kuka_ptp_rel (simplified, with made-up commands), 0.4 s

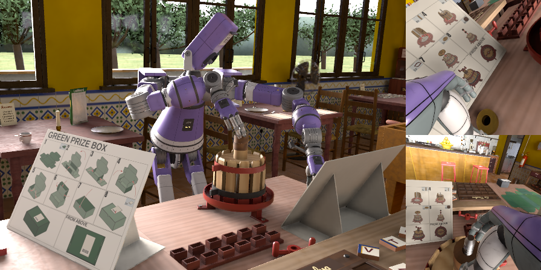R joints 113 26 -69 106 50 -88 96, 574 22 297, 11 40 -91, 97 -26 0, 51, tips 15 12 125, 24 78 125, 6 77 126, -10 43 56. L joints 116 51 -110 71 89 -30 10, 648 312 66, 0 0 -100, -97 25 0, 67, tips 15 -6 125, 24 -87 125, 6 -88 125, -10 -40 66. Torso joints 379. Base. Camera 1905 -625 616, -91 34 -22, 35 94 3

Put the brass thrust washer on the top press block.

R: PTP_REL {A1 -1.14, A2 12.38, A3 3.69, A4 3.46, A5 6.87, A6 4.74, A7 -10.94}
R: GRIP(72.4)
R: SET_thumb({thumb_x 0.0, thumb_y -7.7, thumb_z 0.1})
R: SET_index({index_x -1.0, index_y 10.4, index_z 0.0})
R: SET_middle({middle_x 0.0, middle_y 12.8, middle_z 0.0})
R: SET_ring({ring_x 0.0, ring_y -1.7, ring_z 8.0})
L: PTP_REL {A1 0.03, A2 0.07, A3 0.10, A4 -0.04, A5 0.10, A6 -0.03, A7 -0.19}
L: GRIP(67.4)
SET_torso({t1 -1.6})
